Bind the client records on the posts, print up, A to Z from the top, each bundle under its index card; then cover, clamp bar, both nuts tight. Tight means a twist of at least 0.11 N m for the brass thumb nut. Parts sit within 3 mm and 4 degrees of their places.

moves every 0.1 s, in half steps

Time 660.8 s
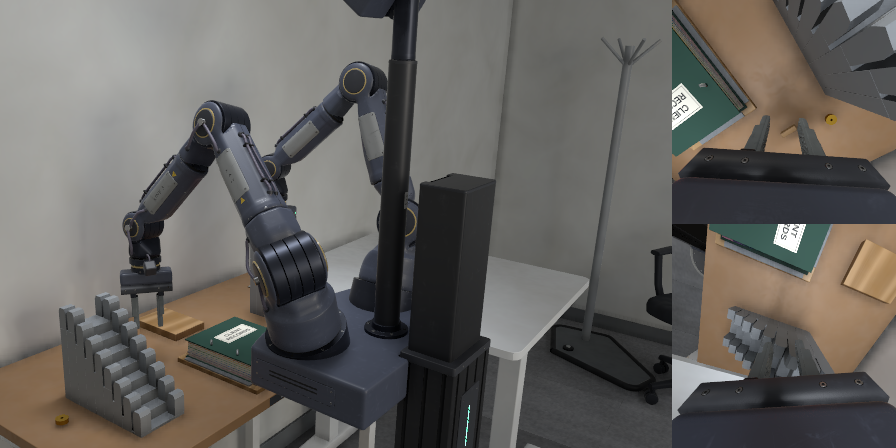C515 R464635663499600500401499516032e518523645 L400659597504599490405501470040e444544583

R481470595501464498500 L418512505494442498500
R476484599501464498500 L423514504494442498500
R475496597500464500500 L438516497495442497500
R476502599500462500500 L453520494496440495500
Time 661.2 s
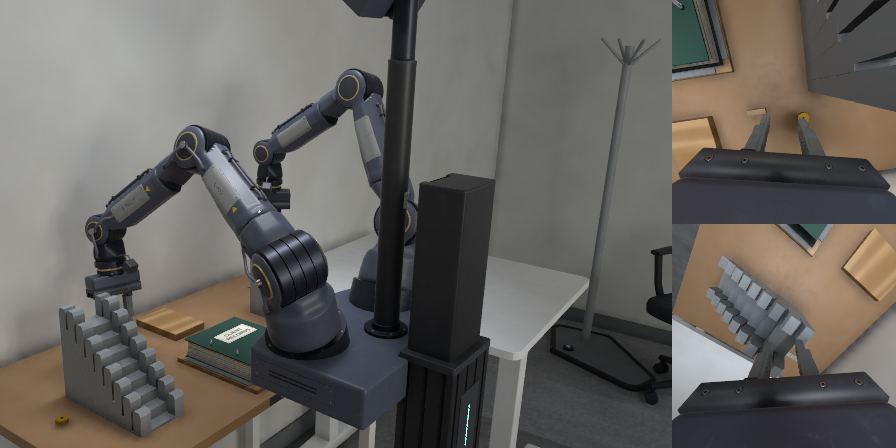C515 R458630686500600500401500486032e515528653 L381663598513599489431501428040e434557586

R480514597502460501500 L468522487498440496500
R484530592502458501500 L478524482498442496500e470542498
R496556571502454501500 L484526481496442495500
R510580549502452501500 L484526484497444493500
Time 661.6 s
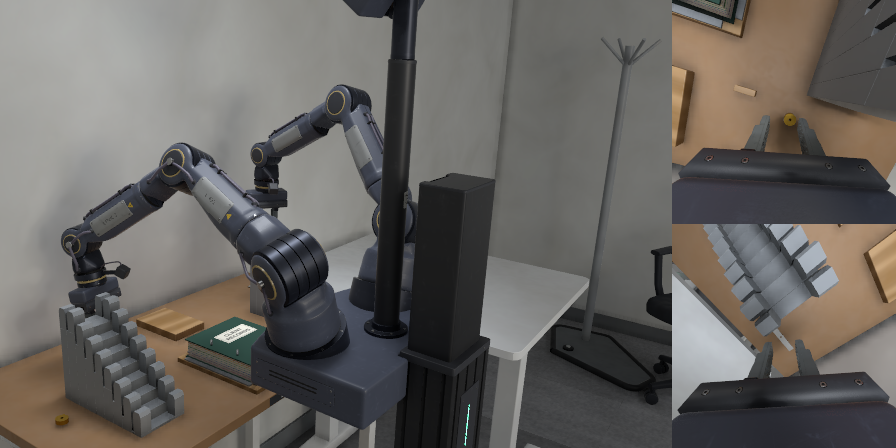C515 R455637706501600500410500455032e509539665 L376668595521598493469500405040e427566585

R517592532502454501500 L488520486499456494500
R521596522500458500500 L491512489500470497500
R525600520500458500500 L495506494500484500500
R523596519500458503500
